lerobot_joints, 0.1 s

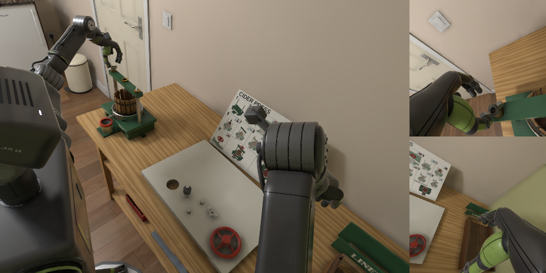R joints 126 45 -83 92 -90 97 -134, 486 -219 464, 0 0 -100, 100 0 0, 96, tips 15 -12 123, 21 106 124, 4 106 125, -13 107 122, -28 104 102. L joints 114 92 -82 49 75 -77 -12, 307 801 276, 0 -1 -100, -82 -58 0, 48, tips 19 -14 124, 24 -77 125, 6 -77 125, -10 -40 66, -21 -39 59. Torso joints 402. Base. Camera 172 -366 856, 39 63 -67, 90 -42 12
{"right_j1.pos": 126.2, "right_j2.pos": 45.4, "right_j3.pos": -82.8, "right_j4.pos": 91.5, "right_j5.pos": -90.3, "right_j6.pos": 96.7, "right_j7.pos": -133.9, "right_grip.pos": 100, "right_thumb_x.pos": 15.0, "right_thumb_y.pos": -12.0, "right_thumb_z.pos": 123.1, "right_index_x.pos": 21.1, "right_index_y.pos": 105.6, "right_index_z.pos": 124.2, "right_middle_x.pos": 4.0, "right_middle_y.pos": 106.3, "right_middle_z.pos": 125.3, "right_ring_x.pos": -12.5, "right_ring_y.pos": 106.7, "right_ring_z.pos": 121.6, "right_little_x.pos": -28.1, "right_little_y.pos": 104.4, "right_little_z.pos": 102.2, "left_j1.pos": 114.5, "left_j2.pos": 92.3, "left_j3.pos": -82.2, "left_j4.pos": 48.9, "left_j5.pos": 75.0, "left_j6.pos": -77.1, "left_j7.pos": -12.0, "left_grip.pos": 50, "left_thumb_x.pos": 18.8, "left_thumb_y.pos": -13.5, "left_thumb_z.pos": 124.5, "left_index_x.pos": 24.0, "left_index_y.pos": -76.7, "left_index_z.pos": 124.9, "left_middle_x.pos": 6.0, "left_middle_y.pos": -77.2, "left_middle_z.pos": 125.0, "left_ring_x.pos": -9.8, "left_ring_y.pos": -40.4, "left_ring_z.pos": 65.9, "left_little_x.pos": -21.4, "left_little_y.pos": -39.3, "left_little_z.pos": 59.3, "t1.pos": 401.5, "forward.pos": 0.0, "left.pos": 0.0, "turn_left.pos": 0.0}

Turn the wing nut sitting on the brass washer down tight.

{"right_j1.pos": 126.2, "right_j2.pos": 45.5, "right_j3.pos": -82.8, "right_j4.pos": 91.6, "right_j5.pos": -90.3, "right_j6.pos": 96.7, "right_j7.pos": -133.9, "right_grip.pos": 100, "right_thumb_x.pos": 14.9, "right_thumb_y.pos": -12.0, "right_thumb_z.pos": 123.1, "right_index_x.pos": 21.1, "right_index_y.pos": 105.6, "right_index_z.pos": 124.3, "right_middle_x.pos": 3.9, "right_middle_y.pos": 106.3, "right_middle_z.pos": 125.3, "right_ring_x.pos": -12.6, "right_ring_y.pos": 106.7, "right_ring_z.pos": 121.6, "right_little_x.pos": -28.2, "right_little_y.pos": 104.3, "right_little_z.pos": 102.2, "left_j1.pos": 112.7, "left_j2.pos": 87.0, "left_j3.pos": -82.6, "left_j4.pos": 42.3, "left_j5.pos": 76.0, "left_j6.pos": -74.5, "left_j7.pos": -13.1, "left_grip.pos": 49, "left_thumb_x.pos": 15.5, "left_thumb_y.pos": -14.6, "left_thumb_z.pos": 124.1, "left_index_x.pos": 23.9, "left_index_y.pos": -77.3, "left_index_z.pos": 124.8, "left_middle_x.pos": 6.0, "left_middle_y.pos": -77.0, "left_middle_z.pos": 124.7, "left_ring_x.pos": -9.9, "left_ring_y.pos": -40.4, "left_ring_z.pos": 65.5, "left_little_x.pos": -20.7, "left_little_y.pos": -39.1, "left_little_z.pos": 58.8, "t1.pos": 401.5, "forward.pos": -0.1, "left.pos": 0.1, "turn_left.pos": 0.0}
